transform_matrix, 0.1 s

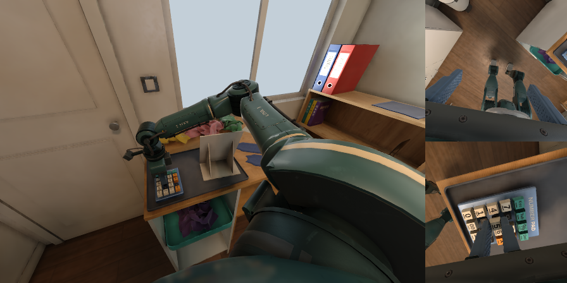R 471 -204 61, 0 -1 -100, 89 -46 0, 18. L 380 170 335, 0 0 -100, 0 -100 0, 110. Base. Head -48 36. Camera 88 -65 504, 54 -60 -59, -74 -67 0
right matrix: 0.459 0.889 -0.004 0.471 0.889 -0.459 -0.010 -0.204 -0.010 0.001 -1.000 0.061; gripper: 0.018
left matrix: 1.000 0.000 0.000 0.380 0.000 -1.000 0.000 0.170 0.000 0.000 -1.000 0.335; gripper: 0.110
base: 0.000 0.000 0.000
head: -0.837 0.630

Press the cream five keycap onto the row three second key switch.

right matrix: 0.459 0.888 -0.004 0.470 0.888 -0.459 -0.010 -0.205 -0.011 0.001 -1.000 0.054; gripper: 0.015
